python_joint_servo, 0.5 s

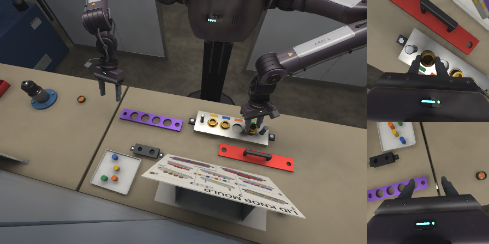R joints 99 103 -101 127 -65 -21 -57, 423 -432 144, 49 -12 -86, -24 -97 0, 69. L joints 106 40 -122 120 -68 -16 11, 442 183 69, 27 12 -96, 40 -92 0, 37. Torso joints 755. Base. Camera 825 -18 767, -45 -12 -88, -17 98 -4
right.servo_j([1.733, 1.800, -1.757, 2.224, -1.132, -0.363, -0.987])
right.gripper.move(0.069)
left.servo_j([1.853, 0.694, -2.128, 2.096, -1.194, -0.287, 0.188])
left.gripper.move(0.037)
torso.move(0.755)
base.move(0.000, 0.000, 0.000)

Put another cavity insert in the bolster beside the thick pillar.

left.servo_j([1.810, 0.684, -2.147, 2.071, -1.159, -0.327, 0.165])
left.gripper.move(0.027)
